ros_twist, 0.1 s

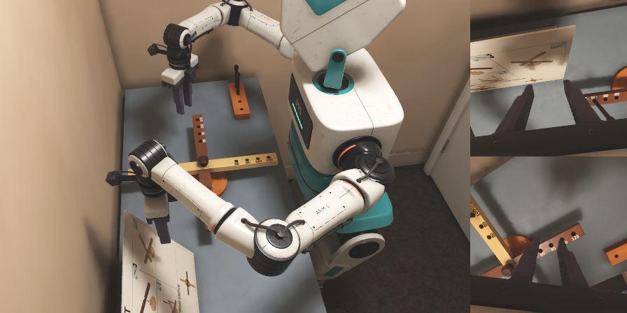R 438 -265 214, 1 0 -100, -62 -79 -1, 34. L 522 200 240, 0 0 -100, -2 -100 0, 56. Base. Camera 439 789 1143, -10 -66 -75, -99 16 0

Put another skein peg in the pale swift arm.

right_twist: {linear: {x: -0.154, y: -0.176, z: -0.037}, angular: {x: 0.00, y: 0.00, z: 0.00}}
right_gripper: {position: 0.034}
left_twist: {linear: {x: 0.000, y: 0.000, z: 0.000}, angular: {x: 0.00, y: 0.00, z: 0.00}}
left_gripper: {position: 0.056}
cmd_vel: {linear: {x: 0.000, y: 0.000}, angular: {z: 0.00}}
